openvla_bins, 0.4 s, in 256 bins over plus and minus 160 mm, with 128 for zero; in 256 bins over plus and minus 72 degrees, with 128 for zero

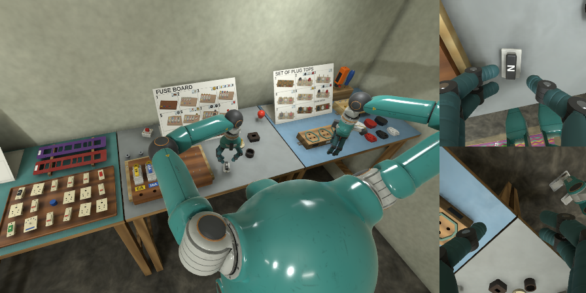R 496 -2 991, -6 68 73, -37 66 -65, 63, tips 0 -40 145, 12 39 147, -12 40 147. L 38 56 1025, -6 69 72, 100 2 7, 32, tips 0 25 145, 12 -24 147, -12 -24 147. Base. Camera 856, 6 -69 -72

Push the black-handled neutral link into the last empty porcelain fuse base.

128 128 128 128 128 128 128 128 128 128 128 128 128 128 128 128 127 131 131 128 128 128 64 128 128 128 128 128 128 128 128 128 128 128 128
